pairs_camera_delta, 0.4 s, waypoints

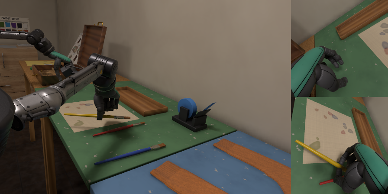R -149 75 690, -9 96 26, -4 -26 96, 1, tips 18 35 106, 18 58 108, 6 45 64, -10 43 57, -22 41 52. L -390 -93 1002, 4 97 22, -82 16 -55, 34, tips 15 -22 124, 24 -71 125, 6 -71 125, -10 -40 66, -21 -39 60. Base. Camera 1120, 8 -95 -31

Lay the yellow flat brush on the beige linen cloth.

R: position x=-53 y=-22 z=+51 rotation rx=-3.3 ry=+25.9 rz=+8.3 grip=-1 thumb thumb_x=+0 thumb_y=+4 thumb_z=-2 index index_x=+0 index_y=-3 index_z=-1 middle middle_x=+0 middle_y=+0 middle_z=+0 ring ring_x=+0 ring_y=+0 ring_z=+0 little little_x=+1 little_y=+0 little_z=+0 | L: position x=+0 y=+0 z=+0 grip=+1 thumb thumb_x=+0 thumb_y=+1 thumb_z=+0 index index_x=+0 index_y=+0 index_z=+0 middle middle_x=+0 middle_y=+1 middle_z=+0 ring ring_x=+0 ring_y=+0 ring_z=+0 little little_x=+0 little_y=+0 little_z=+0 | base forward=+0 left=+0 turn_left=+0.0
